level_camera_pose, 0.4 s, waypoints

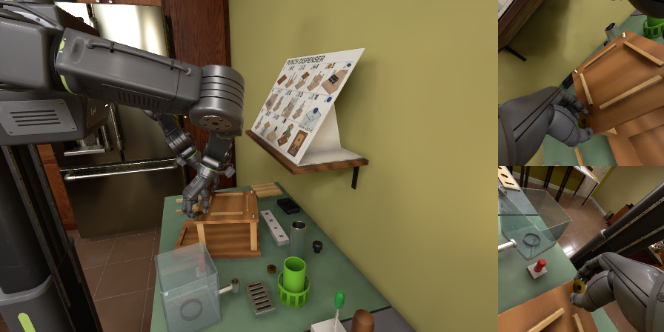R -158 392 633, 8 100 5, -83 9 -54, 19, tips 12 24 104, 20 55 105, 5 56 105, -8 33 53, -18 33 47. L -158 392 797, -9 100 -2, -97 -9 -24, 19, tips 12 -23 104, 21 -55 106, 5 -54 104, -8 -34 53, -18 -33 48. Base. Camera 549, -1 36 93, 100 2 0
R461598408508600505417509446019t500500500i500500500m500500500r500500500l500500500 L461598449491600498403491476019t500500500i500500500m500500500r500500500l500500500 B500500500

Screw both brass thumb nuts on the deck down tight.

R461598408508600497407509535004t502517494i499492497m499491497r500500498l500500497 L460598449492600505411491545004t502482495i498512496m500506498r500500497l501500497
